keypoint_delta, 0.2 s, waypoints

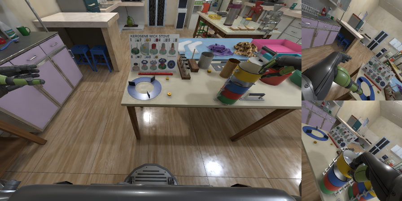R 563 303 424, -21 93 29, -53 -36 77, 0, tips 15 42 123, 24 54 125, 6 54 125, -10 43 56, -22 42 50. L -374 193 276, 66 32 68, 73 -4 -68, 96, tips 15 12 123, 21 -106 124, 4 -106 125, -13 -107 122, -28 -104 102. Base. Camera 541, 0 76 65, 100 0 0

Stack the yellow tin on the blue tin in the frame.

R501516499499500501499500501t507542471i493473483m497474481r500500500l500500500 L500500500500500500500500500 B500500500
